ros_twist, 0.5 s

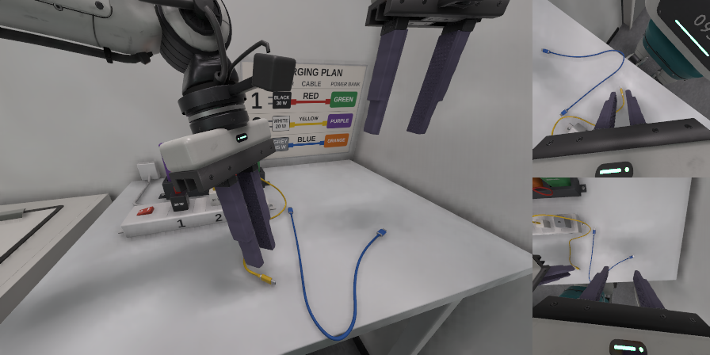R 420 -209 217, 0 0 -100, 0 -100 0, 58. L 341 -5 65, -16 -23 -96, -83 56 0, 22. Base. Head -3 26. Camera 162 -5 262, 90 -5 -44, -5 -100 0

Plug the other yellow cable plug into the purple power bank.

right_twist: {linear: {x: 0.000, y: 0.000, z: 0.000}, angular: {x: 0.00, y: 0.00, z: 0.00}}
right_gripper: {position: 0.058}
left_twist: {linear: {x: -0.002, y: -0.002, z: -0.067}, angular: {x: -0.10, y: 0.06, z: 0.00}}
left_gripper: {position: 0.022}
cmd_vel: {linear: {x: 0.000, y: 0.000}, angular: {z: 0.000}}
head: {pan: 0.00, tilt: 0.00}
